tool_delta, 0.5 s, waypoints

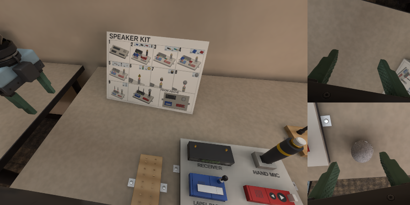R 495 387 4, 0 100 0, 100 0 2, 70. L -319 271 252, 0 100 0, 13 0 99, 69. Base. Camera 483, 0 75 66, 100 0 0

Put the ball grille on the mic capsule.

R494506509499500490500 L500500500 B500500500
